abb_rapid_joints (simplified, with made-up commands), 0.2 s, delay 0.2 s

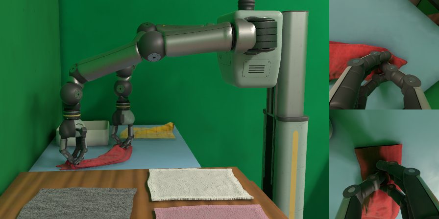R joints 97 17 -124 92 -57 5 -11, 526 -90 24, 0 1 -100, -100 6 0, 0, tips 0 -6 144, 23 -4 143, 0 10 149, -23 -7 143. L joints 87 0 -131 33 -63 31 -20, 697 151 30, 0 0 -100, 88 48 0, 0, tips 0 1 145, 23 3 143, 0 -15 149, -23 5 143. Torso joints 716. Base. Camera 502 1581 425, -9 -98 -15, -100 9 0
T_ROB_R: MoveAbsJ [96.5,16.7,-123.7,92.3,-57.2,4.8,-11.3], v10, fine, tool0;
T_ROB_R: g_MoveTo 0.0;
T_ROB_R: Set_thumb [0.0,-6.2,143.9];
T_ROB_R: Set_index [23.0,-3.6,142.8];
T_ROB_R: Set_middle [0.0,9.6,149.5];
T_ROB_R: Set_ring [-23.0,-6.5,142.9];
T_ROB_L: MoveAbsJ [87.5,0.1,-131.0,32.6,-62.6,31.5,-19.8], v10, fine, tool0;
T_ROB_L: g_MoveTo 0.0;
T_ROB_L: Set_thumb [0.0,1.5,144.7];
T_ROB_L: Set_index [23.0,2.9,142.8];
T_ROB_L: Set_middle [0.0,-15.3,149.5];
T_ROB_L: Set_ring [-23.0,5.1,143.1];
Set_torso [715.9];
Set_base [0.0,0.0,0.0];

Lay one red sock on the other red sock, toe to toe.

T_ROB_R: MoveAbsJ [96.4,16.7,-123.7,92.3,-57.1,4.7,-11.3], v10, fine, tool0;
T_ROB_R: g_MoveTo 67.3;
T_ROB_R: Set_thumb [0.0,-45.1,145.3];
T_ROB_R: Set_index [23.0,38.7,147.1];
T_ROB_R: Set_middle [0.0,42.2,146.8];
T_ROB_R: Set_ring [-23.0,39.0,147.3];
T_ROB_L: MoveAbsJ [87.0,-2.7,-133.2,29.0,-62.7,34.4,-19.8], v80, fine, tool0;
T_ROB_L: g_MoveTo 59.6;
T_ROB_L: Set_thumb [0.0,40.0,144.2];
T_ROB_L: Set_index [23.0,-35.9,146.3];
T_ROB_L: Set_middle [0.0,-37.8,146.4];
T_ROB_L: Set_ring [-23.0,-34.8,146.6];
Set_base [-0.1,0.0,0.0];
